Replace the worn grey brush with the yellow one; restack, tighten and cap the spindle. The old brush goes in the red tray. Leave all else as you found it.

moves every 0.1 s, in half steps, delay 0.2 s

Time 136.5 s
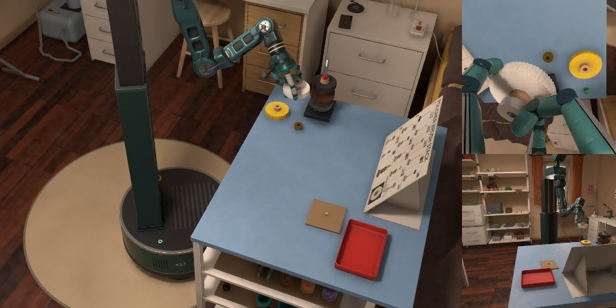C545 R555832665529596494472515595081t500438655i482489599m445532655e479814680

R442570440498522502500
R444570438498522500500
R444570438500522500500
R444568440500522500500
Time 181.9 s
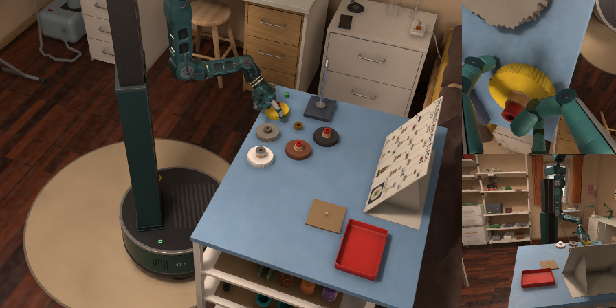C545 R544885695529596506436515575085t500435653i481489599m443533654e458816677

Rt500509500m514492500
Rt500509500
hold
Rm512493500
Rt500510501
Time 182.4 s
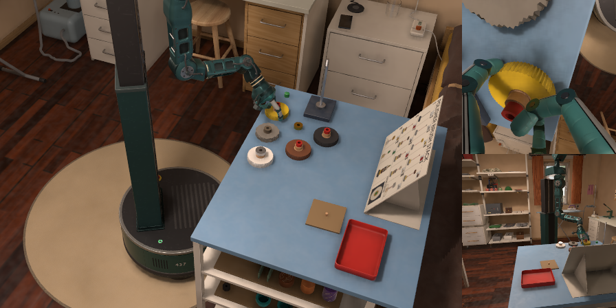C545 R544885695529596506436515575080t500439654i481489599m447531654e458816677

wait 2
R502482500
R502458500
R504432500
R506414500
R516404502
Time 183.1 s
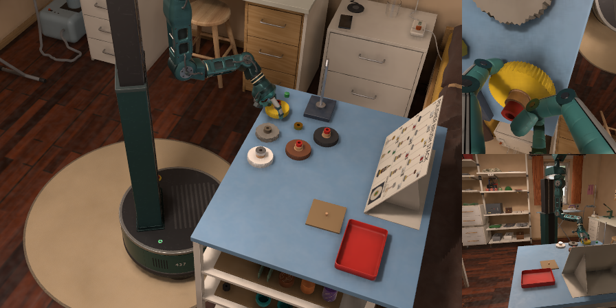C545 R544878695529596506436515575080t500439655i481489599m447531654e457816677

R524402505500502500500
R530398505
R534398505
R536396503
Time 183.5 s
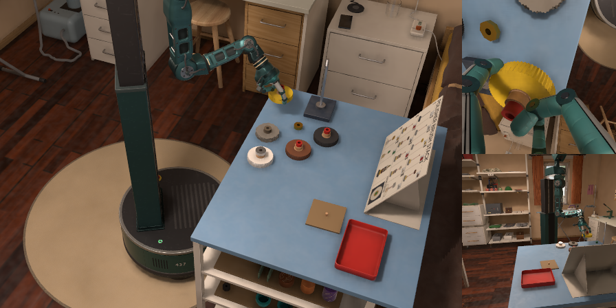C545 R547859695529596506436515576080t500439655i481489599m447531654e459816678

R534398503500502498500
R534396505
R538398505
R550410505
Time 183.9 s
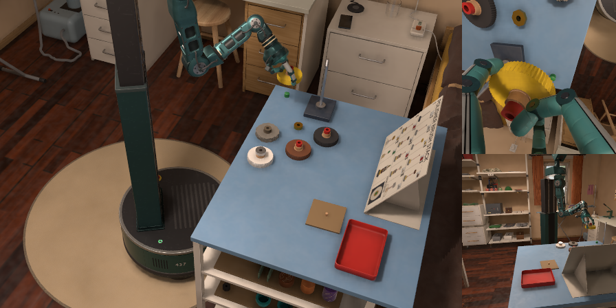C545 R555833696530595505437515576080t500439655i481489599m447531654e476815685

R564424508500502500500
R576450508
R584470508
R586482509
